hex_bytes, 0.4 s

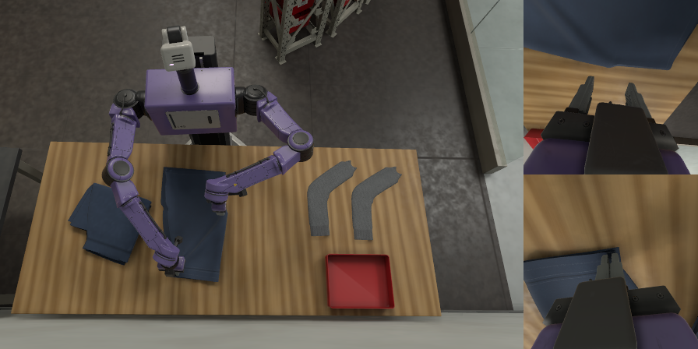R -297 1452 81, -1 97 -24, -100 0 7, 6. L -111 1320 328, 0 100 1, 4 -1 100, 59. Base. Camera 2274, 3 94 33, 100 -4 0

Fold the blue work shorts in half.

7FA80B7FA800800800EAB7F580280080F7F68215EF800800800
